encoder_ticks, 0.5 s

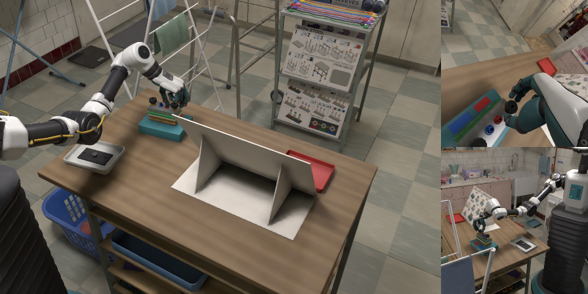R joints 54 14 53 -26 -93 68, 599 -464 128, 0 0 -100, 13 -99 0, 31, tips 16 24 124, 24 70 125, 6 70 125, -9 40 65, -21 39 60. Torso joints 360. Base. Camera -614 -804 993, 75 11 -65, 14 -99 -1
2661,2208,2651,1748,988,2821,31,16,24,124,24,70,125,6,70,125,-9,40,65,-21,39,60,360,0,0,2048

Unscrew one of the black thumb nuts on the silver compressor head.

2694,2198,2586,1718,973,2890,23,15,28,124,24,65,125,6,64,125,-10,40,66,-21,39,59,360,0,0,2048
